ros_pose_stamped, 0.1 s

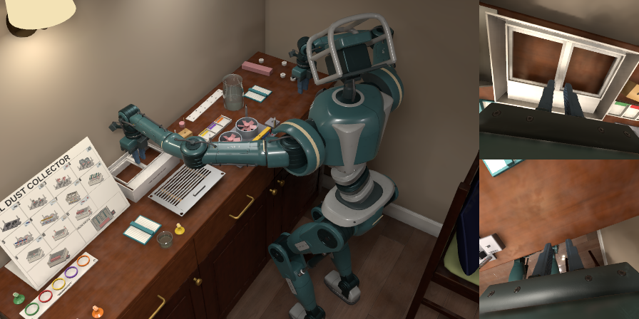R 425 -250 92, 0 0 -100, 6 -100 0, 25. L 571 493 86, 1 0 -100, 22 -98 0, 19. Base. Camera -692 1093 1359, 54 -47 -70, -68 -73 -4
right_pose: {position: {x: 0.4254, y: -0.2502, z: 0.0916}, orientation: {x: -0.999, y: -0.032, z: -0.001, w: 0.001}}
right_gripper: {position: 0.0248}
left_pose: {position: {x: 0.5713, y: 0.4932, z: 0.0858}, orientation: {x: 0.994, y: 0.110, z: 0.003, w: 0.000}}
left_gripper: {position: 0.0187}
base: {forward: 0.0000, left: 0.0000, turn_left: 0.000}

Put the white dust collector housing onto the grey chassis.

right_pose: {position: {x: 0.4253, y: -0.2501, z: 0.0916}, orientation: {x: -0.999, y: -0.032, z: -0.001, w: 0.001}}
left_pose: {position: {x: 0.5713, y: 0.4932, z: 0.0808}, orientation: {x: 0.994, y: 0.110, z: 0.003, w: 0.000}}
base: {forward: 0.0001, left: 0.0000, turn_left: 0.000}
